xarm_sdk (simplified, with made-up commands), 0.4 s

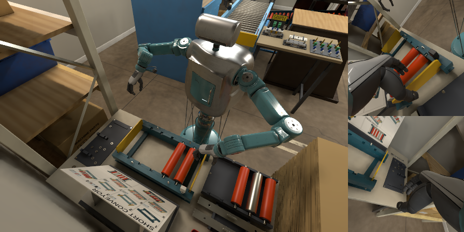R 478 -243 234, -1 0 -100, 100 -1 -1, 34, tips 15 23 124, 21 71 125, 4 72 125. L 461 348 169, 6 14 -99, -36 93 10, 64, tips 15 -7 124, 21 -86 126, 4 -86 125. Base. Camera 831 527 941, -43 -49 -76, -76 65 1
right.set_servo_cartesian([478.5, -243.1, 234.4, -179.4, 0.2, 89.7])
right.set_gripper_position(298)
right.move_thumb(14.6, 22.7, 123.9)
right.move_index(20.9, 71.2, 125.3)
right.move_middle(4.1, 71.6, 125.3)
left.set_servo_cartesian([460.8, 347.8, 168.8, 174.0, 6.0, -159.6])
left.set_gripper_position(563)
left.move_thumb(15.0, -7.4, 124.2)
left.move_index(21.3, -85.8, 125.6)
left.move_middle(4.2, -86.0, 125.4)
base.move(0.0, 0.0, 0.0)

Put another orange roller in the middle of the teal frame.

right.set_servo_cartesian([478.6, -243.0, 234.7, -179.4, 0.3, 89.7])
right.set_gripper_position(302)
right.move_thumb(14.8, 21.8, 124.1)
right.move_middle(3.6, 71.4, 125.4)
left.set_servo_cartesian([410.3, 438.5, 147.0, 169.6, 5.5, -159.5])
left.set_gripper_position(566)
left.move_thumb(15.1, -7.4, 124.2)
left.move_index(21.4, -85.2, 125.6)
left.move_middle(4.0, -85.3, 125.4)
base.move(0.0, 0.1, 0.0)
